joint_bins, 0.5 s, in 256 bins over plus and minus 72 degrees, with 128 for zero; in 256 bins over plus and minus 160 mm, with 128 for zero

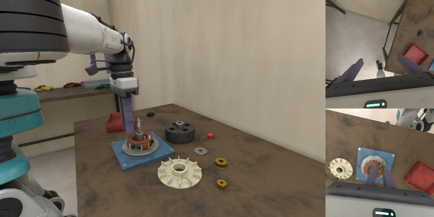R joints 83 98 -82 135 91 -90 -123, 280 -389 78, 0 -1 -100, 35 94 -1, 21. L joints 125 16 -113 76 125 -88 52, 500 80 240, 0 0 -100, 0 -100 0, 128. Torso joints 348. Base. Camera -35 -801 292, 74 61 -29, 63 -78 -5

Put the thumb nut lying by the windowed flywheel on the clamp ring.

126 128 126 128 125 131 128 0 128 128 128 128 128 128 128 255 128 128 128 128
